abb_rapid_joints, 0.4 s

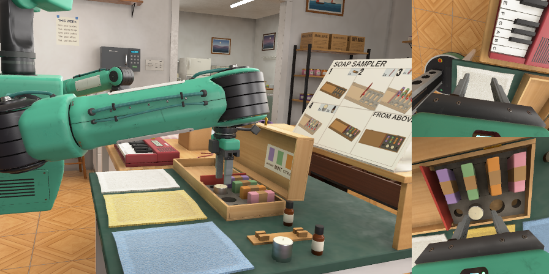R joints 103 19 -102 93 -79 81 -108, 585 -16 78, 1 0 -100, -1 -100 0, 52. L joints 112 90 -92 137 105 -103 -42, 346 394 144, 0 0 -100, 100 -1 0, 51. Torso joints 455. Base. Camera 154 -957 379, 36 92 -17, 93 -36 5
T_ROB_R: MoveAbsJ [103.1,18.9,-102.3,92.9,-78.6,81.2,-107.6], vmax, fine, tool0;
T_ROB_R: g_MoveTo 51.8;
T_ROB_L: MoveAbsJ [111.9,89.6,-91.7,136.8,104.8,-103.2,-41.9], vmax, fine, tool0;
T_ROB_L: g_MoveTo 50.8;
Set_torso [455.0];
Set_base [0.0,0.0,0.0];

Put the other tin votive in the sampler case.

T_ROB_R: MoveAbsJ [105.2,29.1,-103.7,99.0,-78.5,81.6,-112.0], vmax, fine, tool0;
T_ROB_R: g_MoveTo 54.8;
T_ROB_L: MoveAbsJ [111.8,89.6,-91.8,136.8,104.7,-103.1,-41.9], vmax, fine, tool0;
Set_base [-0.1,0.0,0.0];
